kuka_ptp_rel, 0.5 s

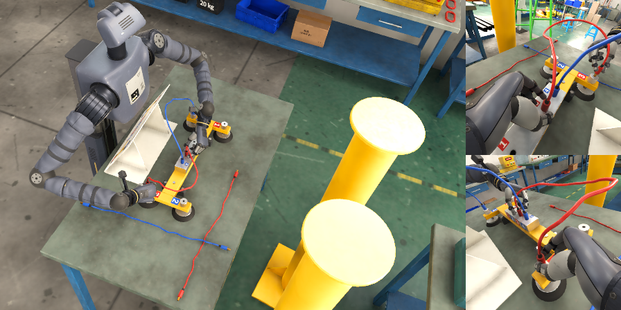R joints -33 43 15 118 100 -68 -18, 278 -233 944, -36 64 -68, 86 51 2, 2, tips 15 36 124, 16 61 125, 7 45 63, -10 42 56, -22 42 51. L joints 33 46 -67 114 79 -36 21, 357 3 941, -45 -56 -69, -78 63 0, 15, tips 15 -26 124, 15 -68 126, 7 -43 74, -10 -41 65, -21 -39 59. Torso joints 801. Base. Camera 837 -1128 2478, -14 61 -78, 93 35 11

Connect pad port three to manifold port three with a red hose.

R: PTP_REL {A1 0.04, A2 -0.21, A3 -0.29, A4 -0.39, A5 -0.13, A6 0.07, A7 -0.48}
R: GRIP(0.0)
L: GRIP(14.7)
